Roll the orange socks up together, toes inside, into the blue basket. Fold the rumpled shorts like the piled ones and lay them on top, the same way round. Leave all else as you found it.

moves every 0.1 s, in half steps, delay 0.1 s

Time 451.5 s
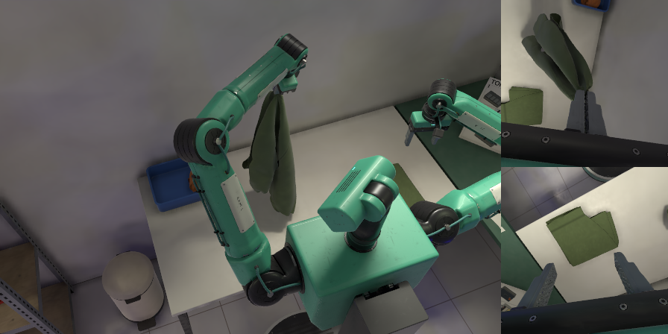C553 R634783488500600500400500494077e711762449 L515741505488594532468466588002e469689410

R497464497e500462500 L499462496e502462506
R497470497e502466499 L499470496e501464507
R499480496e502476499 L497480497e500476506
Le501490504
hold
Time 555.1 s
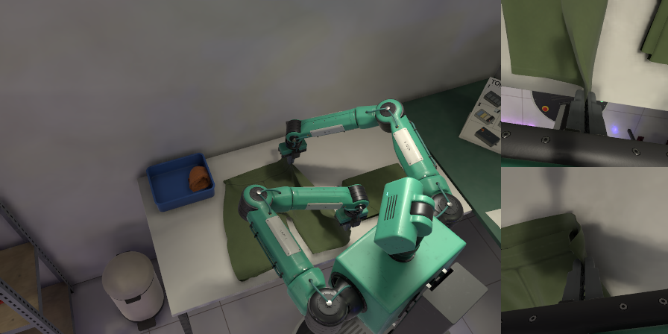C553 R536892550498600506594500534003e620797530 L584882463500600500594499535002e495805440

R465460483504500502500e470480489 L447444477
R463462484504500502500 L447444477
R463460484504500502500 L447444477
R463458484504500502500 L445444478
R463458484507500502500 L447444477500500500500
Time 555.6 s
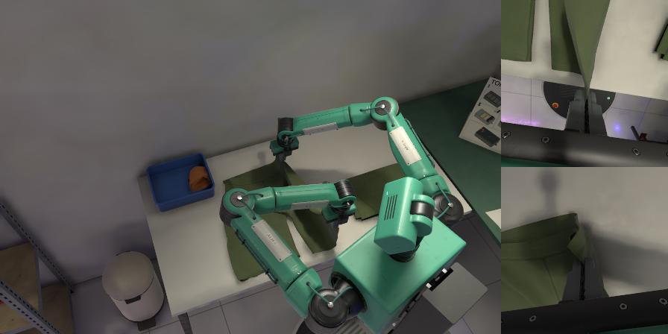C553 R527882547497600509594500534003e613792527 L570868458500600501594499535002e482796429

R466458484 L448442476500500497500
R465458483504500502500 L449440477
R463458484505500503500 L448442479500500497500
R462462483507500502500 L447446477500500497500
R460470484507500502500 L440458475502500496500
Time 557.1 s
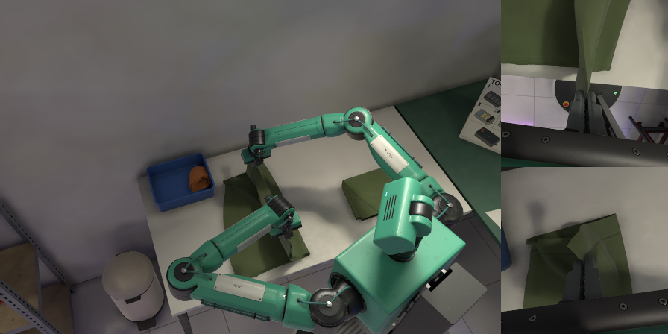C553 R496880535492597524594499534003e587795514 L525866441517598506592482534002e449807370

R468534487505500503500 L449552480503500495500e493526430
R470534489505500503500 L450552482502500493500e495526429
R470534486505500503500 L452552480502500493500e497526432
R470532486505500503500 L452554480503500495500e501524439
R470536486507498502500 L452556480503500495500e502520443
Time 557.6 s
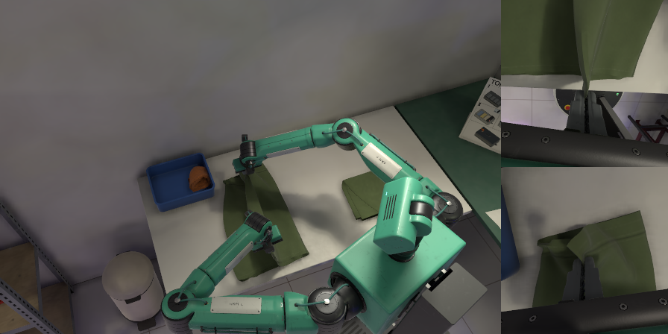C553 R488889533490596527594500534003e580801509 L512879436523597508591476533002e448813356

R468532487 L449552483502500493500
R470534486505500503500 L449552480502500493500
R468534487505500503500 L449552480503500495500
R468532487505500503500 L449552480503498495500
R468532487505500503500 L449552480502498496500
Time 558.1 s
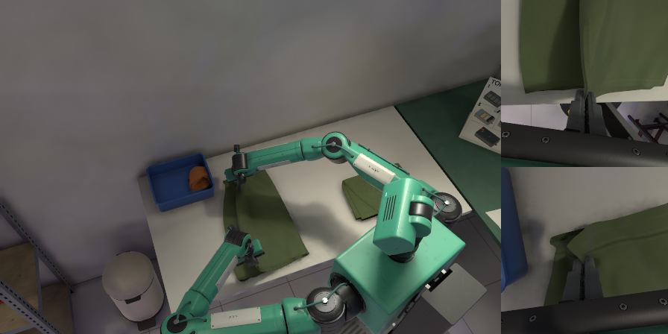C553 R479899529489594532594500535003e572811501 L498894431528595510590470532002e450818342

R470530486505500503500e467558455 L452550480502500496500
R477526488504500502500 L460542484
R484520493504500502500 L471530488502500499500
R493508498 L486514493
hold
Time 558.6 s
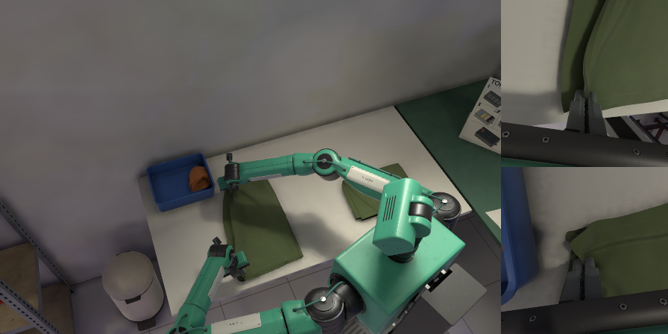C553 R471907526487593535594500534003e564822490 L486907426532594512588466532002e451821334

L503496500500500500500
R504498499
hold
hold
R507498499 L504498502
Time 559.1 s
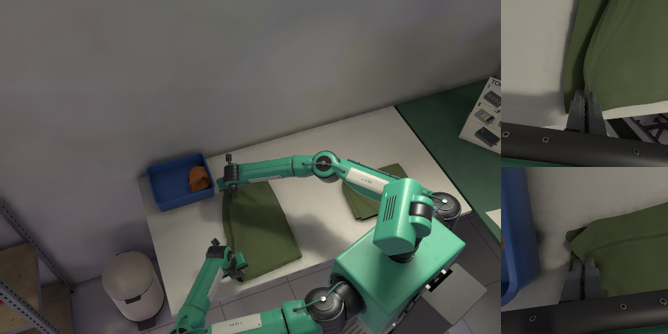C553 R471907526487593536594500535003e565822490 L486907426532594512588466532002e451821334

hold
hold
hold
R504498499500500500540 L503496500500500500540
R504498499500500500540 L503496500500500500540
R504498499500500500540 L503498500500500500540
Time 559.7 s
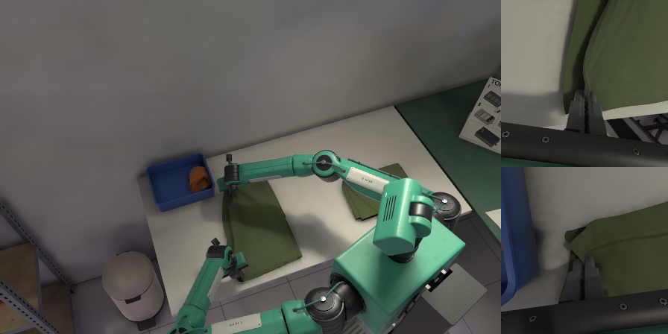C553 R472907526487593536594500535017e565822491 L486906426532594512588466532012e451821335

R504498499500500500527 L503498500500500500532
hold
hold
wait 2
R504492499 L502496499
R502474499 L497480497498500501500
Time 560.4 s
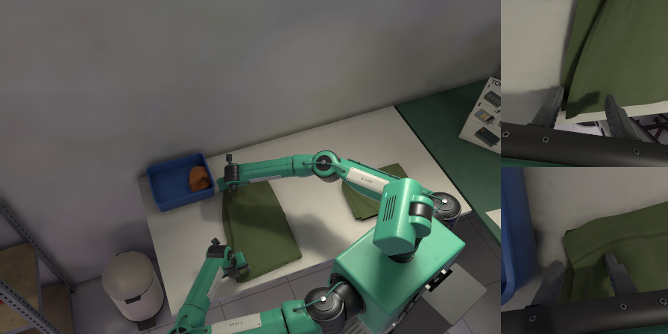C553 R472907526487593536594499535055e565822491 L486906426532594512588466532055e451821335

R499454498 L493462495498498504500
R500438497499492498500 L488448495497492505500
R506436498497484497500 L485444497494484505500
R515448503497474497500 L482450507490474503500
R526464506496468495500 L485464516488468502500e495484515
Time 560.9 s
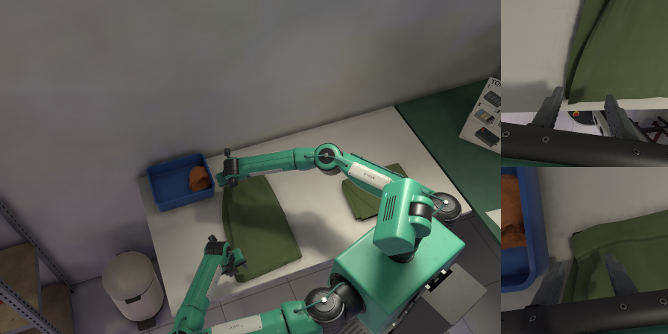C553 R472895526486593534591499542055e568812497 L482896426528595511586470541055e451817332

R537476510498464494500 L487474524488466502500e493488529
R544480512498464494500 L487478532488464502500e492488533
R551484514498464494500 L489480536488464502500e492494543
R553486513498466494500 L488482539490464503500
R553486513498466494500 L490484540490464503500
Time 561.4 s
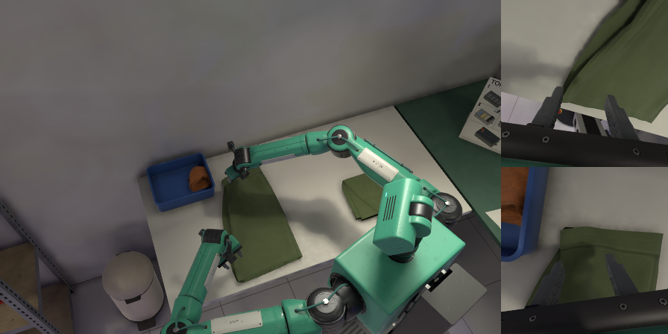C553 R482889529481595526573496568055e581804510 L478890433523597509569477569055e449814340

R551490514496464495500 L491488539488464502500
R546492514497464497500 L494488539490464501500
R542492512499464498500 L495488541491466502500
R539490509499464498500 L497488542493466501500
R539490512499462498500 L499488545493466501500
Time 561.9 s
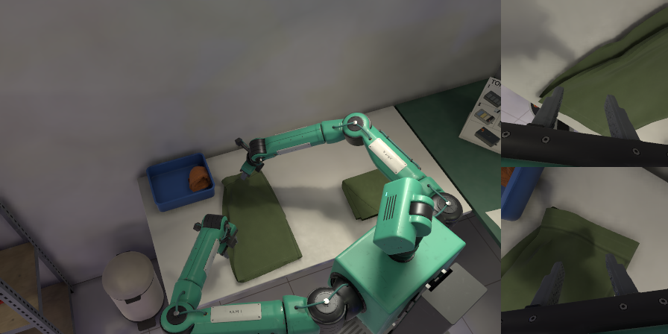C553 R493887532477596518547495588055e595802520 L476887444519598507544485589055e448814352

R536492511500462500500 L500490547494466500500
R536494511500462500500 L502490548494466500500
R536494511500464500500 L503492550494466500500
R536494511500464500500 L503492553493466501500e504490560
R535494510498462501500 L503492553493466501500e506494563
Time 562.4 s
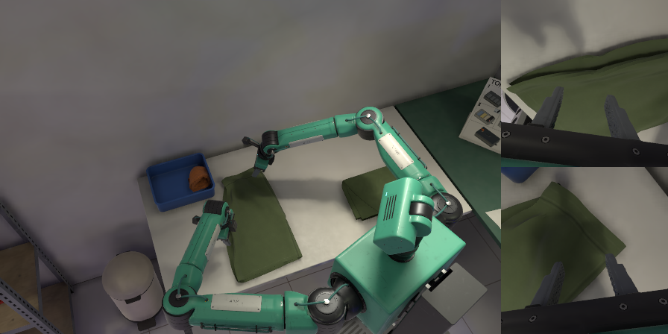C553 R501886535473596510518495598055e604802525 L475885455518598507517490598055e448814362

R532496510498462501500 L501490554494466500500e508500559
R530496511501462502500 L501494551494466500500e509502558
R526496509501462502500 L500494552494466500500e511498559
R523498509498464501500e516520507 L499494551496466498500
R522498510496464501500e514516504 L497494552497464500500
